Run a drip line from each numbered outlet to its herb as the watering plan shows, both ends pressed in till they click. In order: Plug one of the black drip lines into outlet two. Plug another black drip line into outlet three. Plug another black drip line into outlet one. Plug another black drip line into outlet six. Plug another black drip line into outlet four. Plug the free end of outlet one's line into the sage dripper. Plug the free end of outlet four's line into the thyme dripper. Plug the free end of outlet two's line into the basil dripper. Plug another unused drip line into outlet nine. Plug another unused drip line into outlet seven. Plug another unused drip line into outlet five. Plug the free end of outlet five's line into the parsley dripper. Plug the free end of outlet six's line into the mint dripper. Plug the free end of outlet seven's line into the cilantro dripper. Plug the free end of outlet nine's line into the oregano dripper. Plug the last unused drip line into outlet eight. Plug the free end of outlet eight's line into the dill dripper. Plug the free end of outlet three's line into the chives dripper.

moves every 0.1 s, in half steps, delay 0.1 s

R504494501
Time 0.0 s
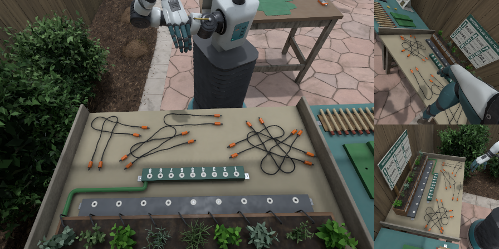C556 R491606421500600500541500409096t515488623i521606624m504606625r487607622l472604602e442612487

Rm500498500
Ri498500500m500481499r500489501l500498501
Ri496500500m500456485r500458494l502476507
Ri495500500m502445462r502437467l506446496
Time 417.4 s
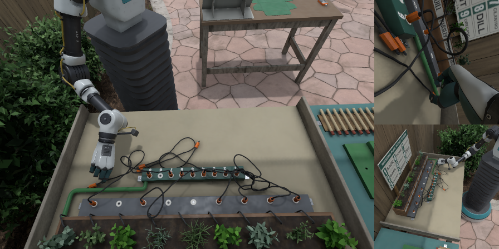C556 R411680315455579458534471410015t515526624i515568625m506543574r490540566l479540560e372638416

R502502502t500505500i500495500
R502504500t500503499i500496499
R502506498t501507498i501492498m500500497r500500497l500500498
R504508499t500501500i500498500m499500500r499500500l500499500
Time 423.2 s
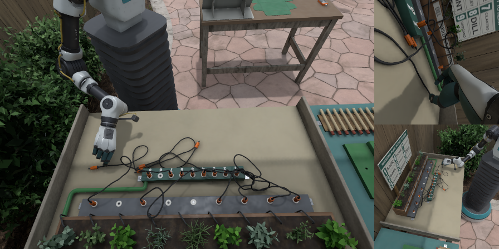C556 R409679332455579458533471410015t516526625i515568625m506544574r490540566l478539559e364638428

R497456497505504507500
R490458492508510512500
R481474486514516519500
R474494480521522527500
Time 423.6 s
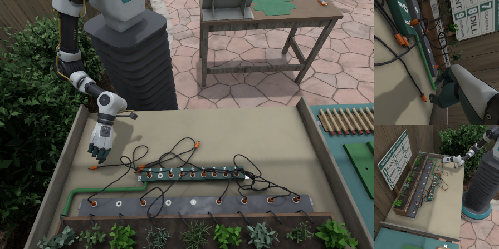C556 R407671331449577463531476408015t516526625i515568625m506544574r490540566l478539559e363637425

R472508478524524532500
R474514480522522529500
R480524488518516522500
R487534493511510515500
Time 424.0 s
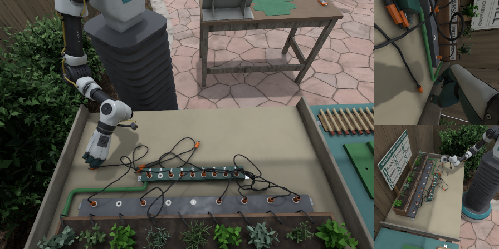C556 R400673327430570484519496402015t516526625i515568625m506544574r490540566l478539559e373639417

R494534499507506508500
R498526502
R502514502
hold
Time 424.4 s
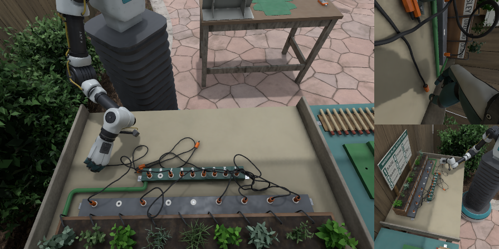C556 R399680327426567489516501401015t516526625i515568625m506544574r490540566l478539559e379640416

hold
hold
R500504500
R500514500
R502522500
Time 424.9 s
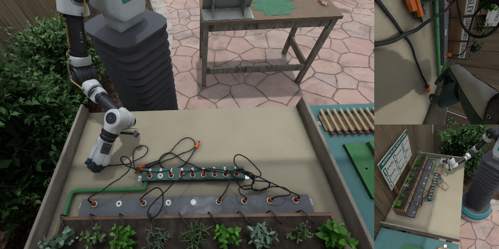C556 R399681327426567489516501401015t516526625i515568625m506544574r490540566l478539559e379640417

R502524500t499506500i500496500
R500520500
R500514502t500506500i500496500
Rt500505500i500496500
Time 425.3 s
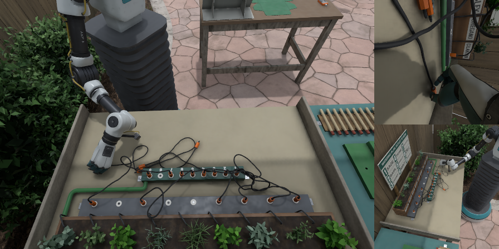C556 R398686326426567489516501401009t515530625i515565625m506544574r490540566l478539559e381641417

R502500502t500505500i500496500
Rt501506500i501495500
Rt501506500i501494500
Rt501501500
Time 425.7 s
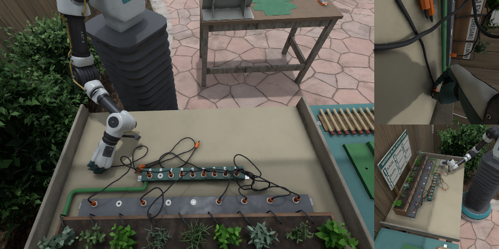C556 R399686326426567489516501401003t515535625i515563626m506544574r490540566l478539559e381641417

Rt501505498i501494498
Rt501509496i502490496m500500497r500500497l501500497
Rt501510496
Rt501510497i502489497m500500497r500500497
